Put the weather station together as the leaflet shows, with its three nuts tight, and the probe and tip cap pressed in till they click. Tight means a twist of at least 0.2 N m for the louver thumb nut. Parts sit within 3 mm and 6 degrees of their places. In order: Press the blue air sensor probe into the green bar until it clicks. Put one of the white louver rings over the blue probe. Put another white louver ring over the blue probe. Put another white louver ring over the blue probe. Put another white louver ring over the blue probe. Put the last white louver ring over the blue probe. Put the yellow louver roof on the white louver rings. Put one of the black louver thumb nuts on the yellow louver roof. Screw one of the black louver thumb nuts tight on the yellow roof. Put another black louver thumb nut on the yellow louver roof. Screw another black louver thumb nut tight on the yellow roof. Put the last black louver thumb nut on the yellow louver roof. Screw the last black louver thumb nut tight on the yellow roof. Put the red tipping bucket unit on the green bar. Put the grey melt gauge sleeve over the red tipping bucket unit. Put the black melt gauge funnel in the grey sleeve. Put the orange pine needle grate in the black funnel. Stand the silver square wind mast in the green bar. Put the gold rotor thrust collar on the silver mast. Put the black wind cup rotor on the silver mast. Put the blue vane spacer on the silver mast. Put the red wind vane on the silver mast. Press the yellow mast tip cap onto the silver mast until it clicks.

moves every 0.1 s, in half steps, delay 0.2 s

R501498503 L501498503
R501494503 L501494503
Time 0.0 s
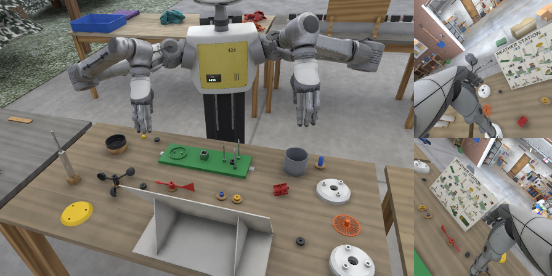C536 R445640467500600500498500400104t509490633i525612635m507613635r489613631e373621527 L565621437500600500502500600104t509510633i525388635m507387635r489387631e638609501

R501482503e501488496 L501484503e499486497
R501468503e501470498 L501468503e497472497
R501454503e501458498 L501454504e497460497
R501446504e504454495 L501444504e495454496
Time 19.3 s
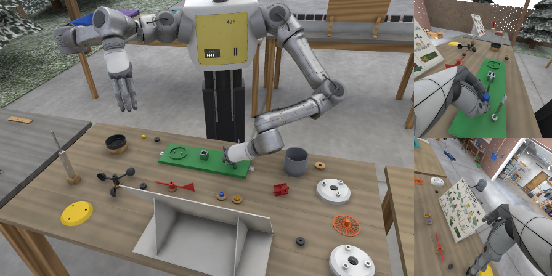C536 R438610456500600500524500403104t509490633i525612635m506613635r489613631e368587537 L518698482491577564598495519010t516463634i525437636m506437635r489444631e615649507

L503510505t499477492m500507497
L503508505t499477492
L503504503t499477492
L504500501t499477492
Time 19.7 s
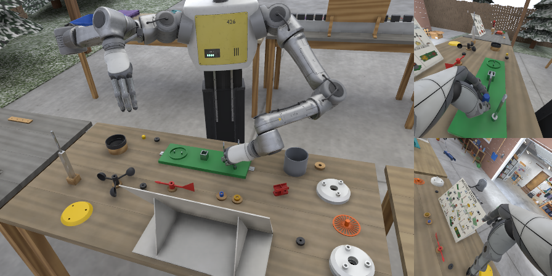C536 R438611456500600500524500403104t509490633i525612635m506613635r489613631e368587537 L518699482491577564598495519010t516464634i525437636m506438635r489444631e615649507

L502498501t499477492
Lt499477492
L501498503t499477492
Lt499476492
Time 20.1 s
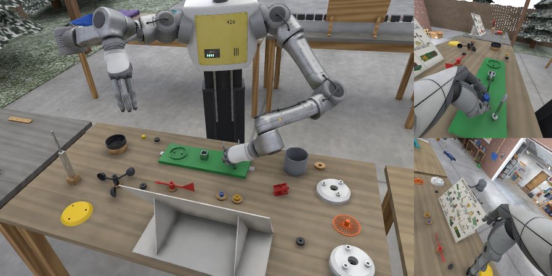C536 R438611455500600500524500403104t509490633i525612635m506613635r489613631e368587537 L518699482492577564598495519010t516464634i525438636m507438635r489444631e615649507

Lt499477492
Lt499477491
Lt499488496i499508497m500504498
Lt500501500i500501500m500501500
Li500499500m500499500r500499500
hold
Lt500500499i500499500m500498500r500498500
Li500499500r500498500
Lt499504500i499495500m500494500r500494500
Lt499507500i500492499m500492500r500491500
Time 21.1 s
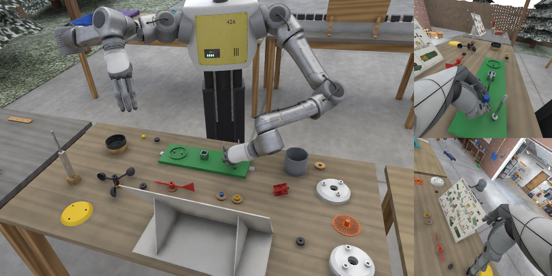C536 R438611456500600500524500403104t509490633i525612635m506613635r489613631e368587537 L518699482491577564598495519015t516467634i525436636m507436635r489443631e615649507

Lt499505500i500494499m500494500r500491499
Lt500501500r500490500
hold
hold
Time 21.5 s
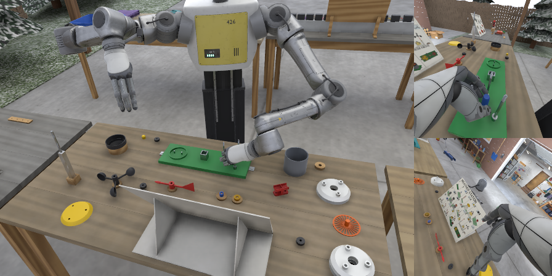C536 R438611456500600500524500403104t509490633i525612635m506613635r489613631e368587537 L518699482491577564598495519028t515472634i525429635m507428635r489433631e615649507

L501490503t500499500r500499500
L501474503
L504456501
L504442501
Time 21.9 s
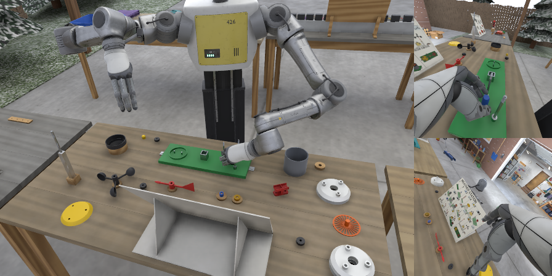C536 R438611456500600500524500403104t509490633i525612635m506613635r489613631e368587537 L518698482491577564598495519026t515471634i525428635m507428635r489428631e615649507

L501436503
L501438503
L501446503
L502456501
